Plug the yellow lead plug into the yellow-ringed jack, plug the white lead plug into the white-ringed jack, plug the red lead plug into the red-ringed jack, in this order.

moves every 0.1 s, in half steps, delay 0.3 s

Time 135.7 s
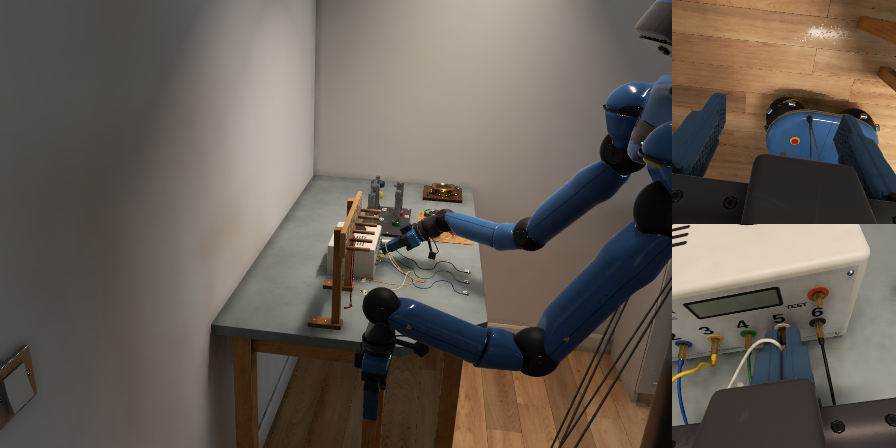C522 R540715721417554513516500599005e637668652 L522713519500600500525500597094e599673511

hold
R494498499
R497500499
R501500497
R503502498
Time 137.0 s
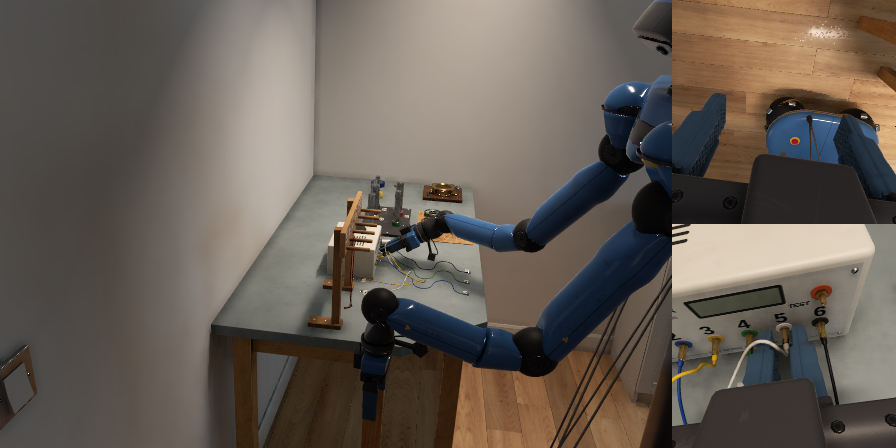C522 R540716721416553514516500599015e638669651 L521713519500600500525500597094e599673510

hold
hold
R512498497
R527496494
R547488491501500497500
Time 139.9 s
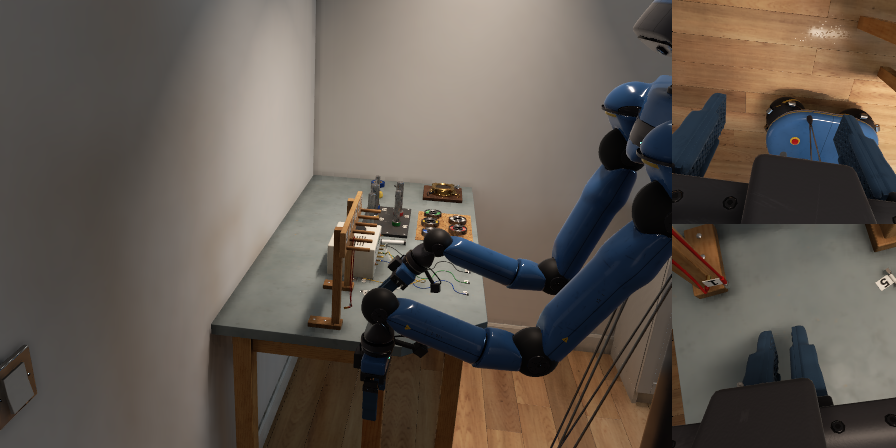C522 R529709627439578516524500597015e643681612 L521713519500600500525500597094e599673511

R471510485
R484506498
hold
hold
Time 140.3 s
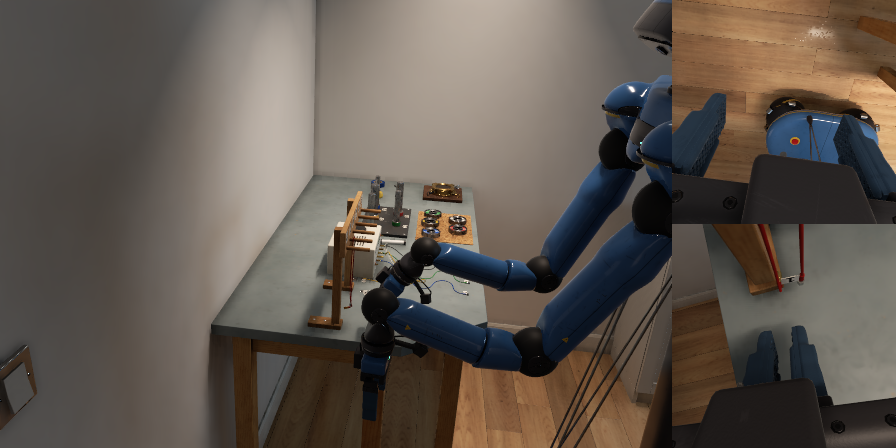C522 R521710613443581515525499597015e634678608 L521713519500600500525500597094e599673511

hold
R493500504
R485502510
R475506517
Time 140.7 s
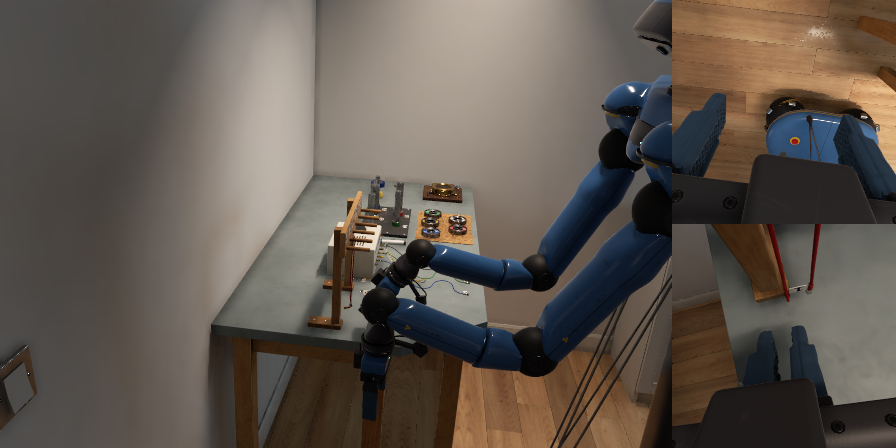C522 R519711612443581515525500597015e632677608 L521713519500600500525500597094e599673511

R469506518
R471504514
R474502508
R482502505
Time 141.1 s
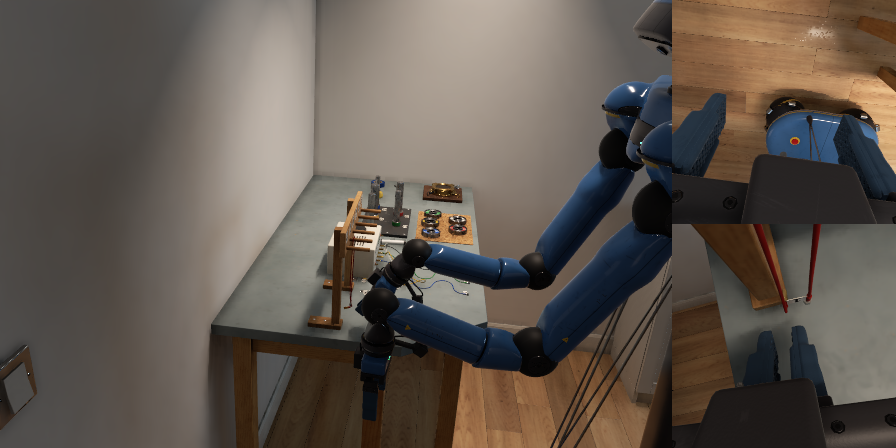C522 R516712614443581515525500597015e629675608 L521713519500600500525500597094e599673510

R488500503
R494500502
R498498501
hold
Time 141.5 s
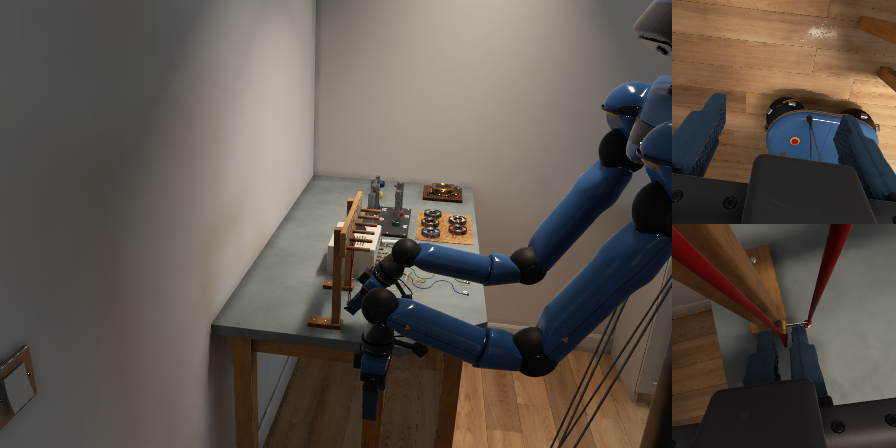C522 R510713617443581515525500597015e624672609 L521713519500600500525500597094e599673511

R500500500500500500485
R500500500
hold
hold
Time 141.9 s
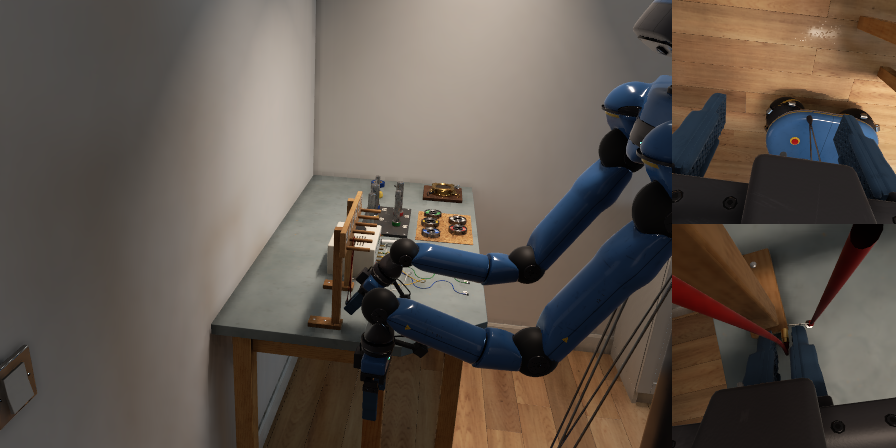C522 R510713617443581515525500597015e623672609 L521713519500600500525500597094e599673510

hold
hold
hold
hold
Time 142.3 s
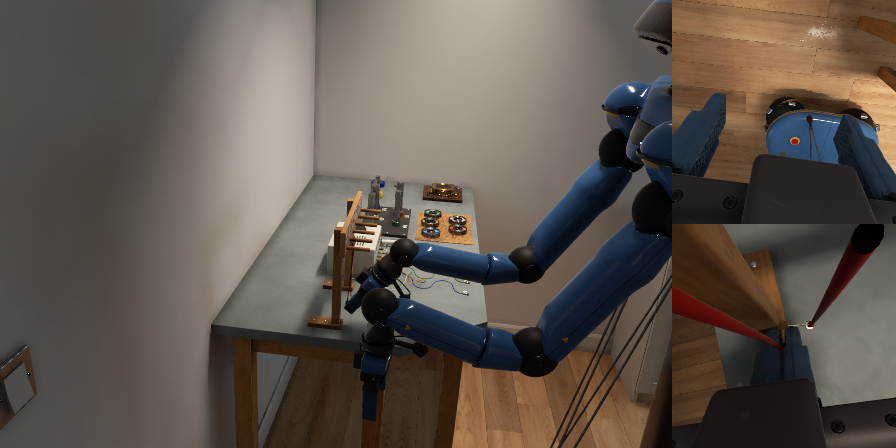C522 R510713617443581515525500597005e623672609 L521713519500600500525500597094e599673510

R522488497503502501500
R544476495507502503500
R569464493513502506500
R587454493519502507500
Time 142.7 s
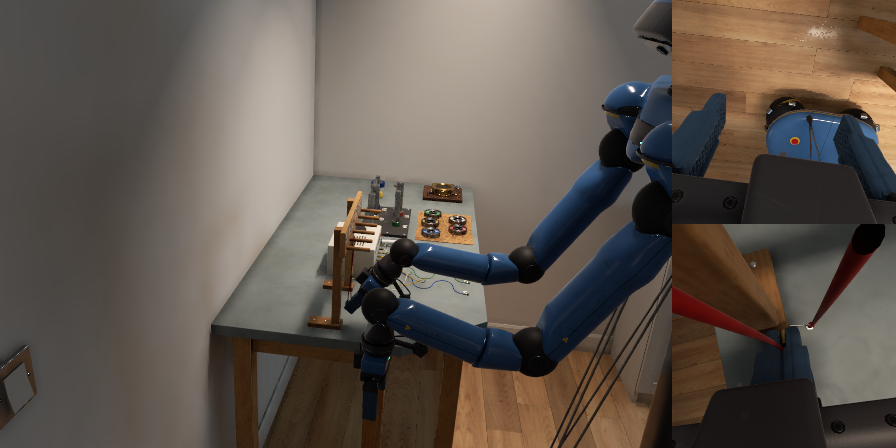C522 R510713617443581515525500597005e623672609 L521713519500600500525500597094e599673510

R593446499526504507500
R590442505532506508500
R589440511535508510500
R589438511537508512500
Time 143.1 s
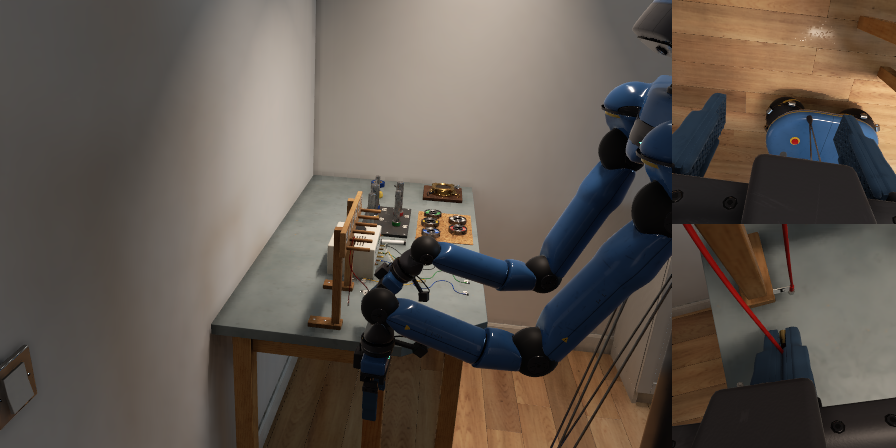C522 R523705616440577523526492596005e636679608 L521713519500600500525500597094e599673510

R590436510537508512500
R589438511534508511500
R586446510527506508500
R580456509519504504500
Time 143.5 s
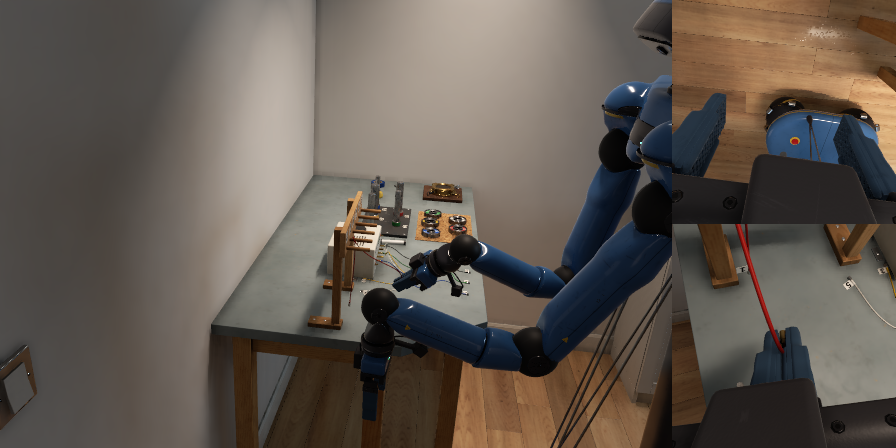C522 R543692617436564543532471590005e654684606 L521713519500600500525500597094e599673510

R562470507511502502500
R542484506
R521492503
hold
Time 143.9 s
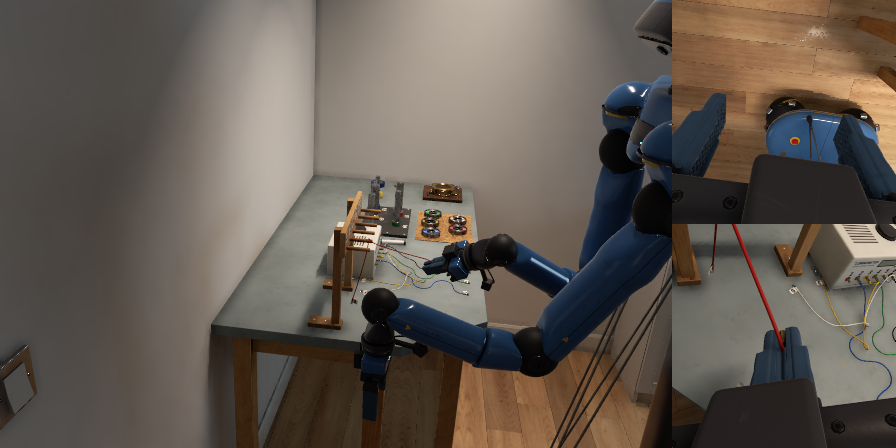C522 R562680619435550557538456581005e668686609 L521713519500600500525500597094e599673510

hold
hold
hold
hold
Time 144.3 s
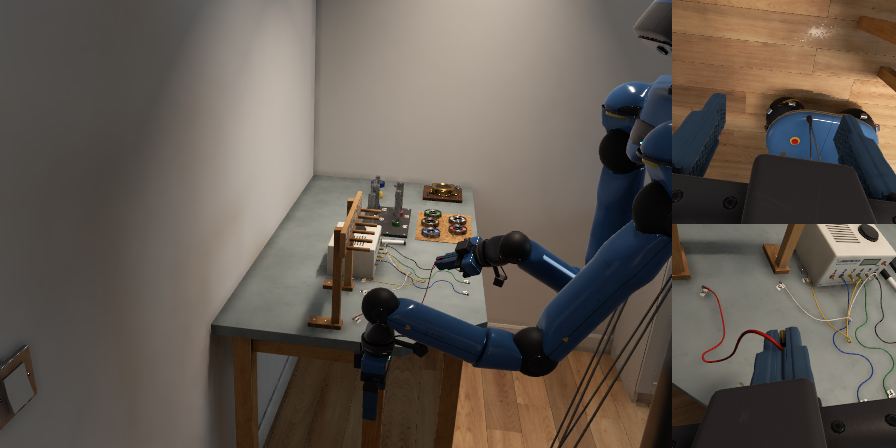C522 R568678620435548558538454580005e673686611 L521713519500600500525500597094e599673511

hold
R498508518497498502500
R494518538492496503500
R492526560489492505500
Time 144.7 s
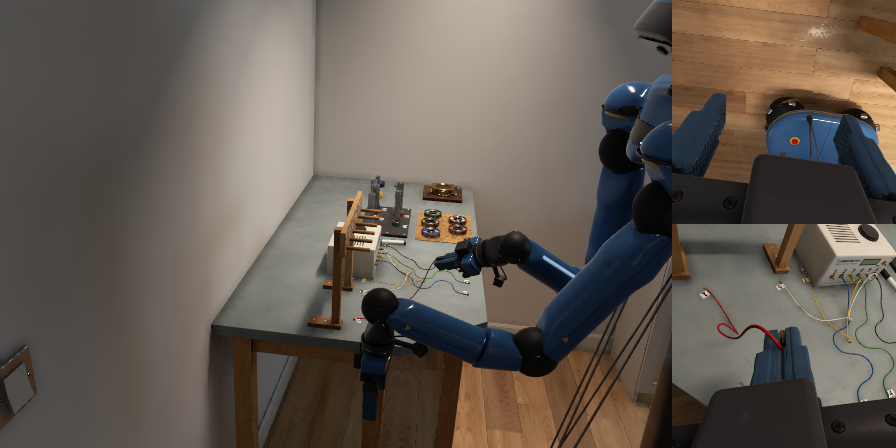C522 R568678620435548558538454580005e673686611 L521713519500600500525500597094e599673510

R489532577486490507500
R487538585484490508500
R488540587484490505500
R487538585484488505500
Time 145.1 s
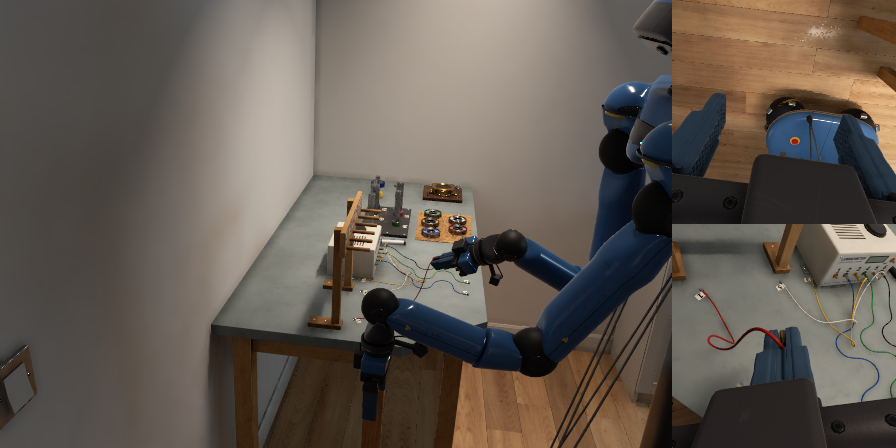C522 R566682627432550554536459584005e677686611 L521713519500600500525500597094e599673510

R487538585484488508500
R488536587484490508500
R487536590484490505500
R486536588484490505500
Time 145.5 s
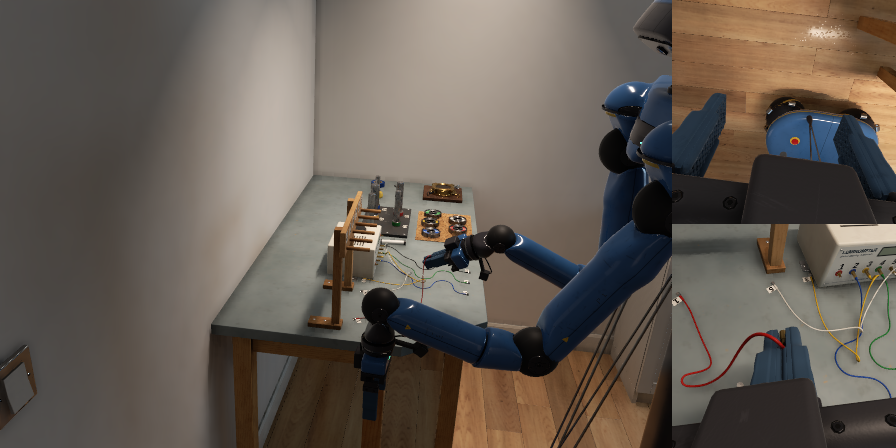C522 R563690646426553541530472591005e681685608 L521713519500600500525500597094e599673510

R488538587483490507500
R488536587484490508500
R487534585486490507500
R478536572486492504500
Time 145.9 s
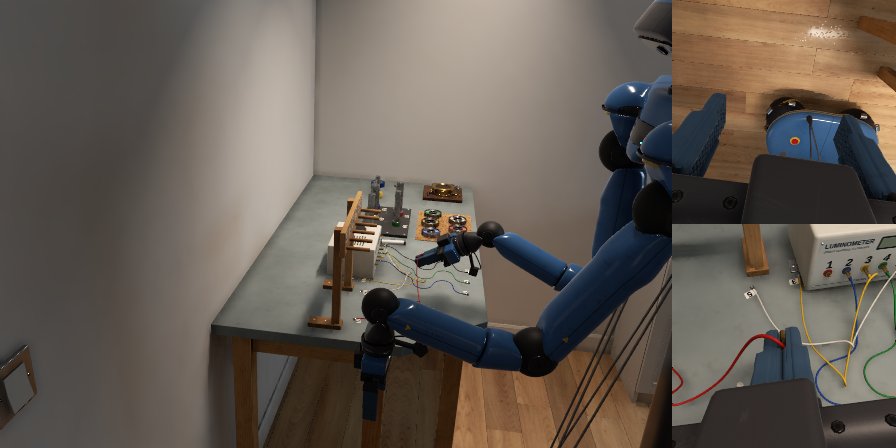C522 R560699665420553528524485596005e674686608 L521713519500600500525500597094e599673510

R466538558489494502500
R450538537
R440536518498500501500
R441526508
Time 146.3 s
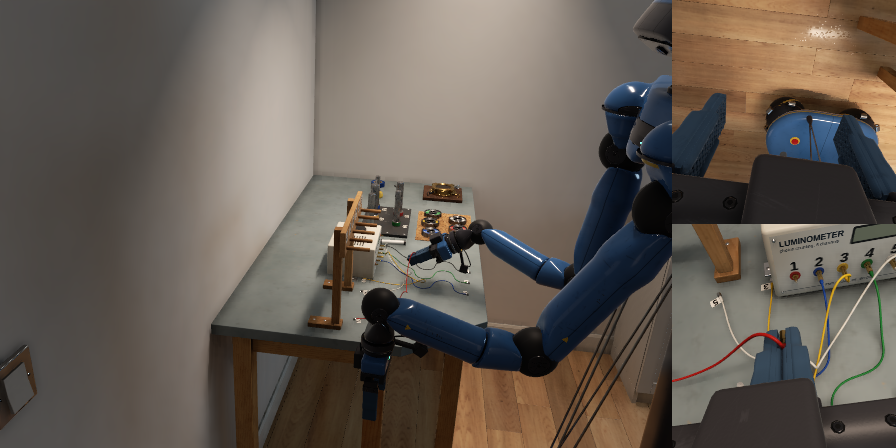C522 R557707684416551516517497599005e663685618 L521713519500600500525500597094e599673510

R448516505
R462506504
R476500504
R488498501
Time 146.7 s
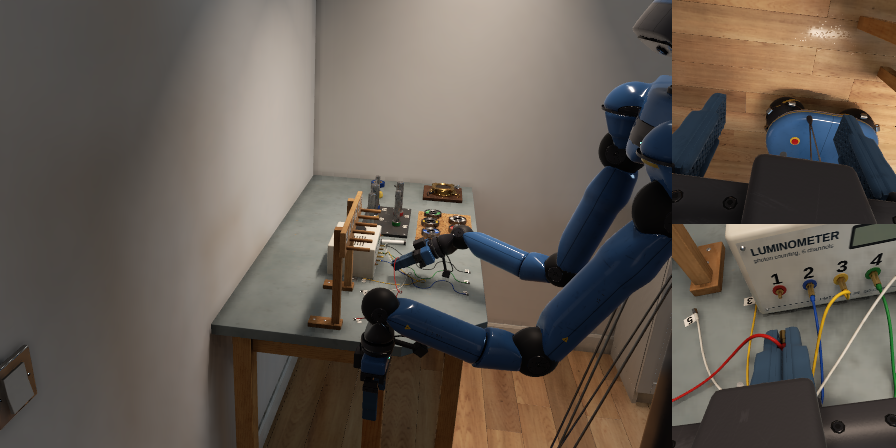C522 R545714690415550514516500599005e653682627 L521713519500600500525500597094e599673511

hold
hold
hold
R497498502
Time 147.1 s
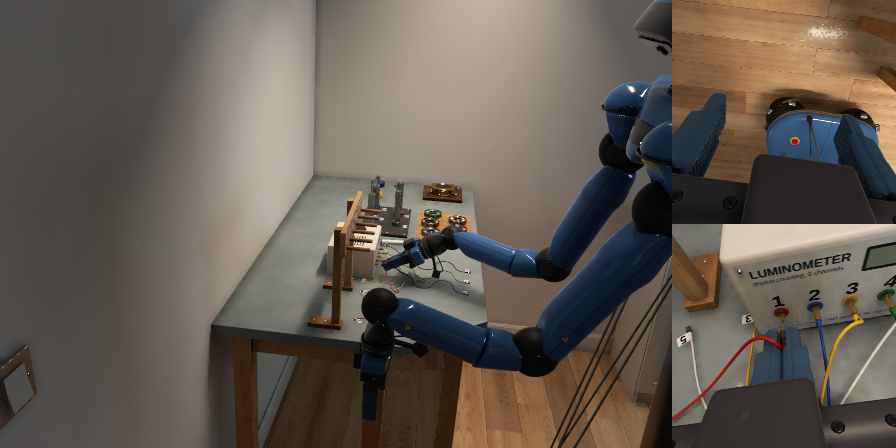C522 R539715691415551514516500599005e649681630 L521713519500600500525500597094e599673511

R491498504
R488498503
R489498502
R492500503
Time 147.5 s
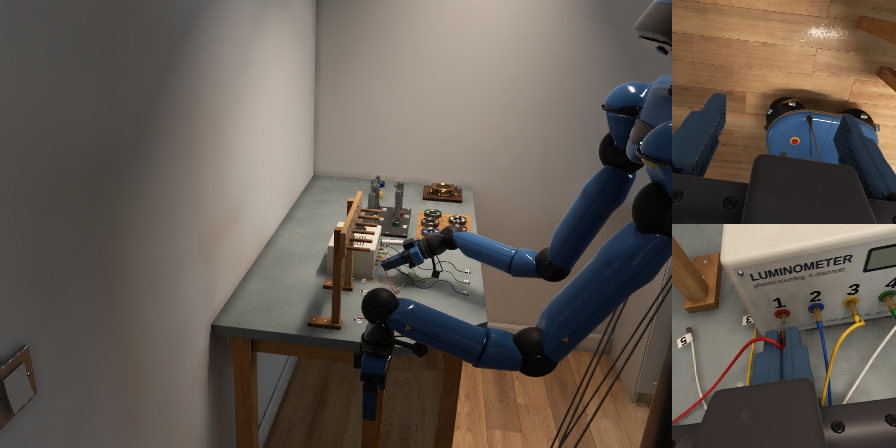C522 R538715691415551514516500599005e649681630 L521713519500600500525500597094e599673510

R491500501
R489500502
R485500503
R483500504
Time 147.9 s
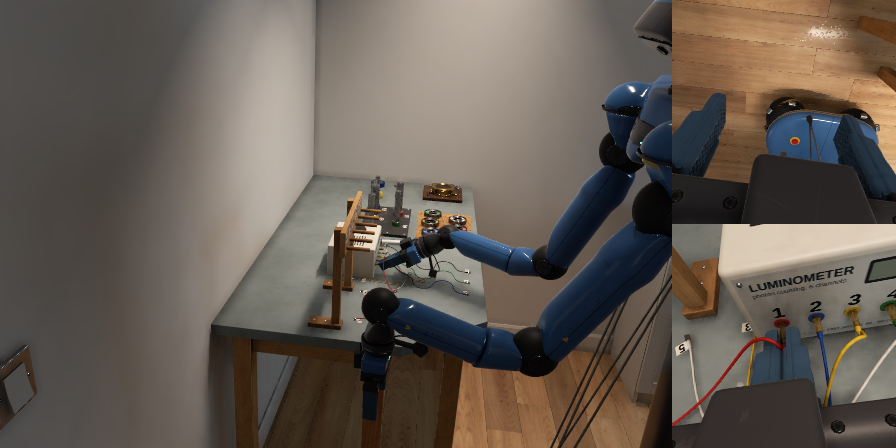C522 R536715691415551514516500599005e647680631 L521713519500600500525500597094e599673511

R481500503
hold
hold
hold
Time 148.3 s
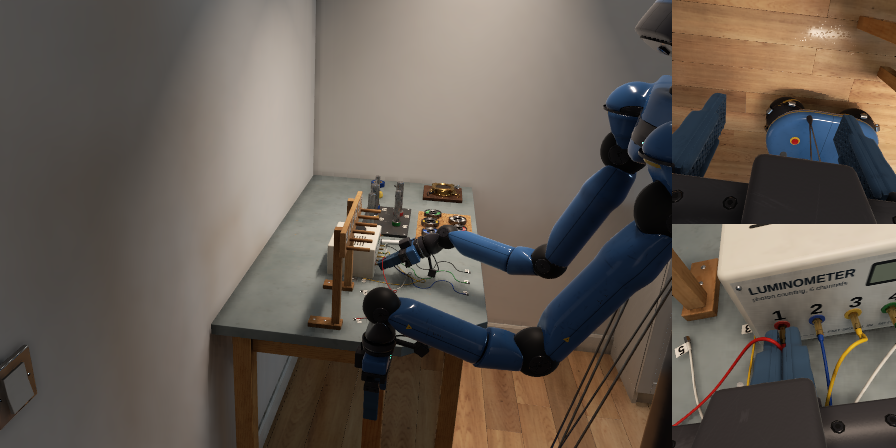C522 R536715691415551514516500599005e646679632 L522713519500600500525500597094e599673511

hold
hold
R493498500
R497500499
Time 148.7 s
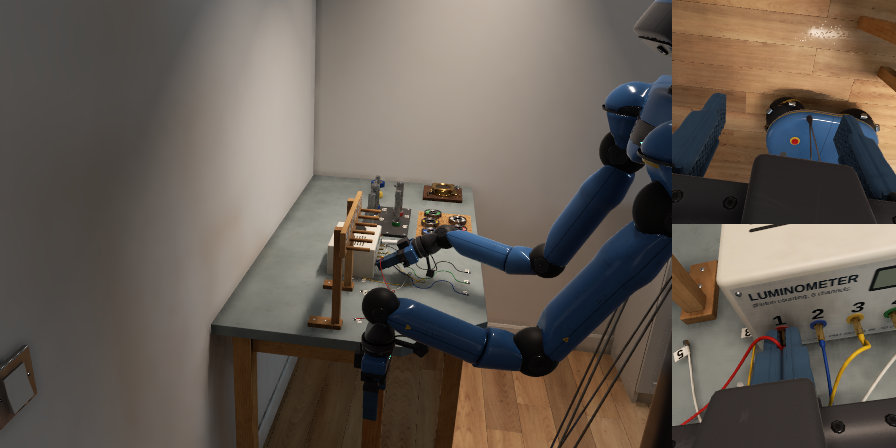C522 R534715692415551514516500599005e645679632 L521713519500600500525500597094e599673511

R501500497
R502500496
hold
R502500496500500500510
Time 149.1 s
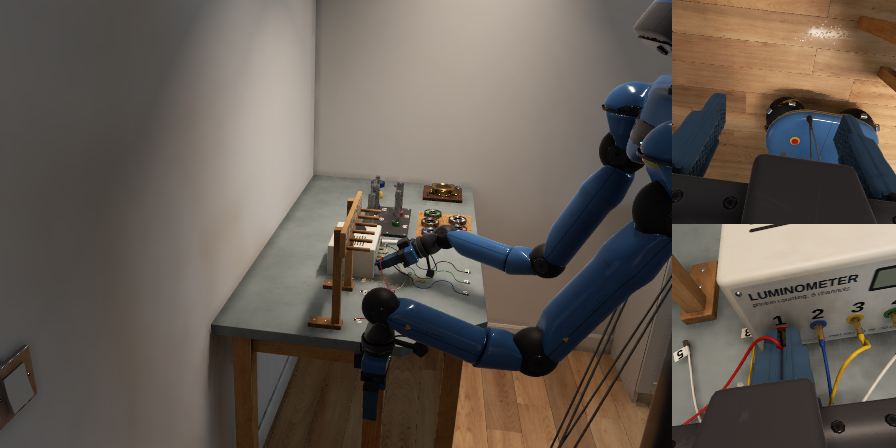C522 R534715692415551514516500599005e645679632 L521713519500600500525500597094e599673510

hold
hold
hold
hold
hold
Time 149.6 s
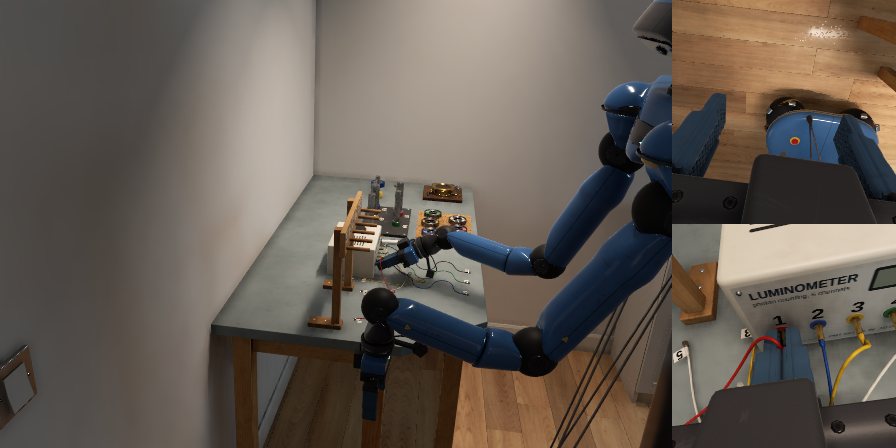C522 R534715692415550515517500599005e645679631 L521713519500600500525500597094e599673510

R500500500
hold
hold
hold
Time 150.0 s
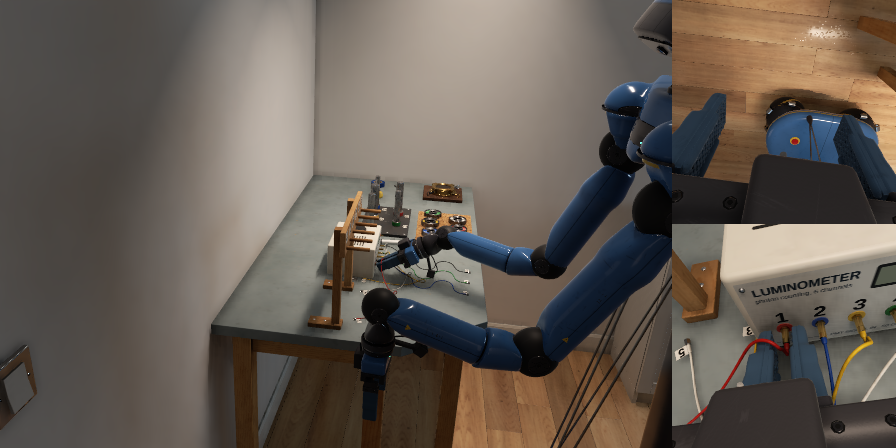C522 R535715691415551514516500599015e646679631 L521713519500600500525500597094e599673510

R515498497
R530496495
R548486490499500496500
R564474484499500491500
R572458479497500485500
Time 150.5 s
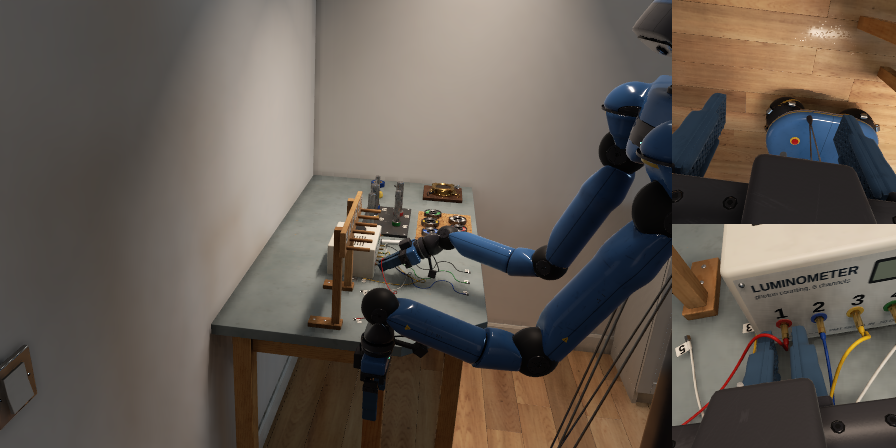C522 R537715691415551514516500599015e647680631 L521713519500600500525500597094e599673510

R575442479497500481540
R575432486497500481540
R572430493497500485540
R558442500498500489540
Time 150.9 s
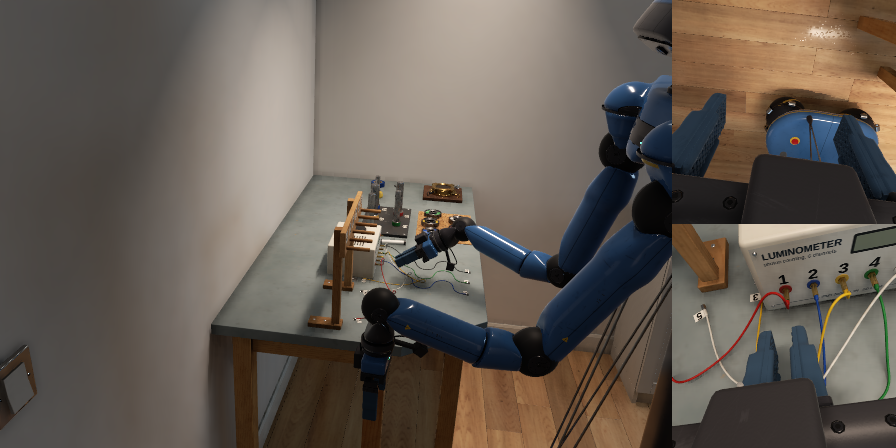C522 R551708687420558514517500599015e655683625 L521713519500600500525500597094e599673511

R542458501497500492540
R523476502499500496537
hold
R500500500
